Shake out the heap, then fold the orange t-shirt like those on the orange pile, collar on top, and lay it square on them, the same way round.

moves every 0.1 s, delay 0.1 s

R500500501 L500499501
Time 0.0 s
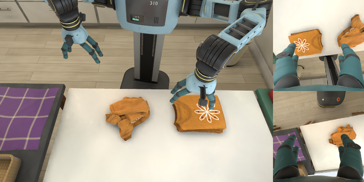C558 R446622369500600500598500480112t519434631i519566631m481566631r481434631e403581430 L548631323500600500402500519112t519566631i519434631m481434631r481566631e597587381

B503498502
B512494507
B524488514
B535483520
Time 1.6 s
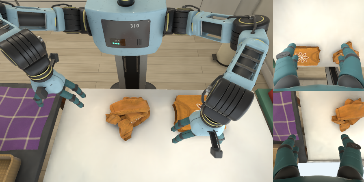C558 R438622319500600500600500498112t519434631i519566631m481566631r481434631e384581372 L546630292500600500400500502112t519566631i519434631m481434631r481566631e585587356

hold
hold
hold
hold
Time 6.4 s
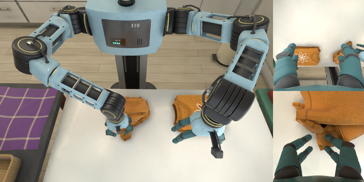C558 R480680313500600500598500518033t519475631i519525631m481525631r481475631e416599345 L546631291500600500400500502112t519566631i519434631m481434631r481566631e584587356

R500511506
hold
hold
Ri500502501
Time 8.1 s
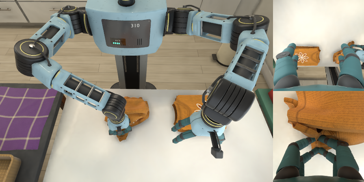C558 R481684315500600500598500518000t519490628i519506626m481505626r481495626e416600345 L546631291500600500400500502112t519566631i519434631m481434631r481566631e584587356

hold
Rm500479488r500521488
Rt500517492i500477487m500478487r500522487
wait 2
Ri500476486m500477486r500523486
Rt500518491
hold
R499496500500498500500i500476485r500523485
R498492500500497500500
R497484499500495500500
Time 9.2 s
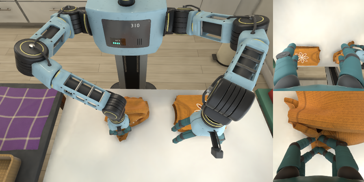C558 R481683315500600500598500519000t519490629i519506627m481505627r481495628e416600345 L546631291500600500400500502112t519566631i519434631m481434631r481566631e584587356

R496478499500493500500
R494475498500489500500
R493474497500485500500
R491474495500482500500
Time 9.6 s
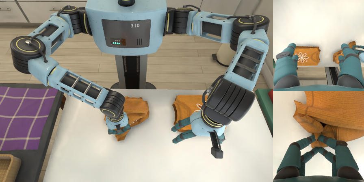C558 R479676314500600500596500528000t519490629i519506627m481505627r481495628e413597347 L546631291500600500400500502112t519566631i519434631m481434631r481566631e584587356

R490475494500481500500
R488477493500480500500
R486479493500480500500
R485481493500481500500
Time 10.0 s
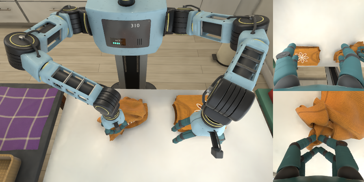C558 R476668312500600500587499549000t519490629i519506627m481505627r481495628e410595348 L546631291500600500400500502112t519566631i519434631m481434631r481566631e584587356

R485484493500482501500
R487487494500485501500
R490491495500489500500
R493494497500493500500
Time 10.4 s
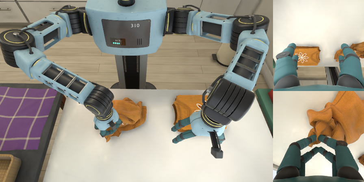C558 R471663309500600500575500566000t519490629i519506627m481505627r481495628e407594349 L546631291500600500400500502112t519566631i519434631m481434631r481566631e584587356

hold
R498499500
hold
hold
hold
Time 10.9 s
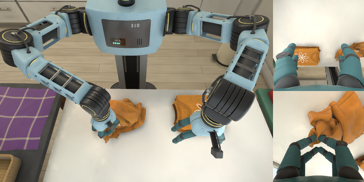C558 R470662308500600500572500569000t519490629i519506627m481505627r481495628e407594350 L546631291500600500400500502112t519566631i519434631m481434631r481566631e584587356

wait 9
R498499501499499500500 L497499502500497500500t500499500i500501500m500501500r500499500
R496499501499498500500 L494499503500494500500t500495501i500507502m500507502r500493502
R494498501500496500500 L489500505501489499500t500496500i500504500m500504500r500496500
R492498501500494500500 L485501506501485499500t500494502i500509503m500509503r500491503
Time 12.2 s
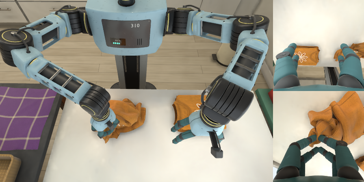C558 R469662308500600500571500570000t519490629i519506627m481505627r481495628e406594350 L544631291500600501400500496108t519562632i519438632m481438632r481562632e584587356

R491498502500493500500 L482502507501481499500t500497499i500502499m500502499r500498499
R490498502500493500500 L480503508501480499500t500498501i500502501m500502501r500498501
R489498502500493500500 L479504509502479499500t500491501i500514502m500514502r500486502
R489497501500492500500 L478505509502478499500t500497500i500502499m500502499r500498499
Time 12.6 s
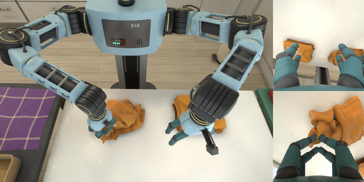C558 R466661309500600500565500576000t519490629i519506627m481505627r481495628e403594351 L538632294501600502404502473099t519558632i519443633m481443633r481557633e581586355

R490498501500492500500 L478507508502478499500t500499499i500505498m500505498r500495498
R490498501500492500500m500476485 L478507508502478499500t500496498i500501497m500501497r500498497
R491498501500492500500 L477508508502479499500t500497500i500503500m500503500r500497500
R490498501500492500500 L477509508501478499500t500488500i500515501m500515501r500485501
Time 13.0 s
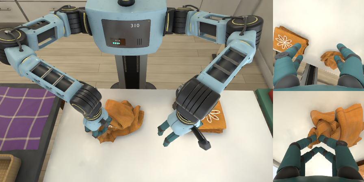C558 R463661309500600500557500582000t519490629i519506627m481505628r481495628e400594352 L530634296501600505414504449088t519552631i519448631m481448631r481551631e578586353

R491497501500493500500r500524485 L477510509501478499500t500496500i500504500m500504500r500496500
R491498501500493500500 L478510509501478499500t500492499i500507499m500507499e487497495
R491497501500493500500 L477511509502479499500t500497500i500500499m500500499r500500499
R491498501500492500500t500519490r500524484 L477511508502479499500t500496499i500502499m500502499r500498499
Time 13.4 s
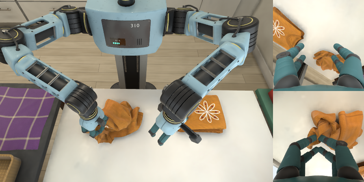C558 R460660309500600500550500586000t519490629i519506627m481505628r481495628e398595353 L522638299501600507430506429072t519544631i519456632m481456632r481546632e574585351

R492498501500492500500 L476512508502479499500t500496500i500504500m500504500
R493498501500492500500 L477512508502478499500t500496500r500496500
R493498501500492500500 L477513509502478499500t500495500i500504500m500504500r500496500
R493497501500492500500 L477514509502478498500t500495500i500504500m500504500r500495500
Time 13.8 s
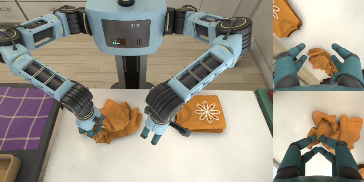C558 R457659309500600500542500591000t519490629i519506627m481505628r481495628e396595354 L514642301501599510450509414064t519540631i519459631m481459631r481542631e569585349

R493498501500492500500 L476516509502479497500t500495500i500504500m500504500r500496500
R493498501500493500500 L475518509503479497500t500495500i500504500m500504500r500490500
R493498501500493501500 L475521509503479497500t500495500i500505500m500505500r500495500
R494498502500493501500 L475524509503479497500t500495500i500505500m500505500r500490500
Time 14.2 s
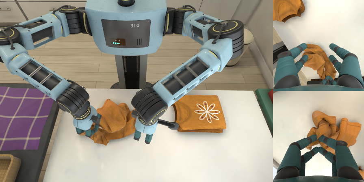C558 R454659309500600500534500594000t519490629i519506627m481505628r481495628e394595355 L506648304502599514474514404054t519534631i519464631m481464631r481535631e563586347

R494497502500493500500 L475526509503479497500t500495500i500505500m500505500r500495500
R494498502500493500500 L474528509503479497500t500495500i500505500m500505500r500495500
R495498501500493500500e497499502 L475528509503480497500t500495500i500505500m500505500r500495500
R495498501500493500500e498497502 L477526508503481498500t500495500i500506500m500506500r500494500
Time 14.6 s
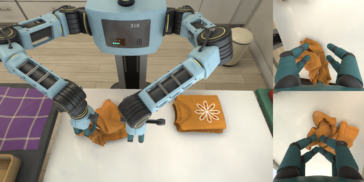C558 R452658309500600500526500597000t519490629i519506627m481505628r481495628e393595356 L497658307502598518499518402043t519528631i519469632m481469632r481529631e555590344

R497498501500494500500 L482522507502485498500t500496500i500506500m500506500
R498498501 L487516505501488499500i500503499m500503499r500497499
R499499501 L492510504t500494499i500509498m500509498r500491498
R500499501500499500500 Lt500499500i500502500m500502500r500499500
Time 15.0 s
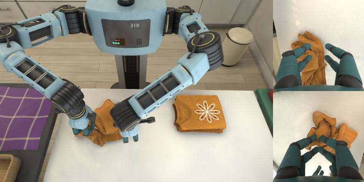C558 R451658309500600500520500598000t519490629i519506627m481505628r481495628e392595357 L492664309501598521515520403033t519524631i519475631m481475631r481524631e551593343

Li500501500m500501500
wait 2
Lt500501500
L501499501
R501500501 L502498502
hold
